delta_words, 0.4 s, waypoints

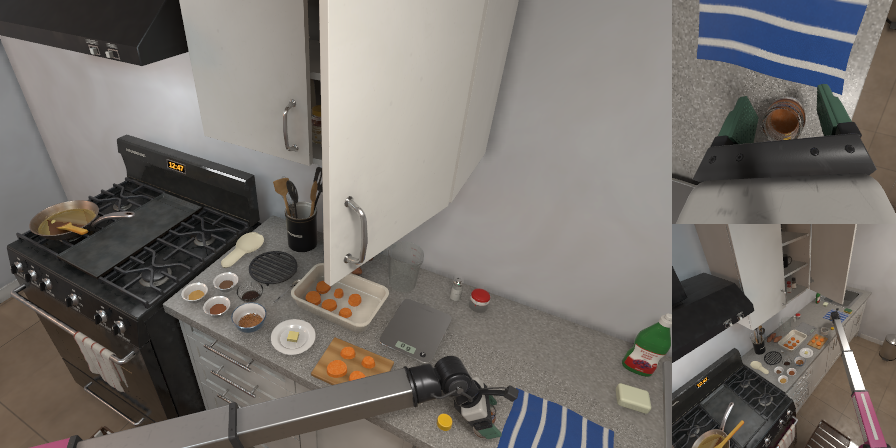R 385 1032 609, 61 78 -10, -16 0 -99, 74. Camera 1098, 0 58 81, 100 0 0

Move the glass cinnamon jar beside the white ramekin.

R down 1 close 34
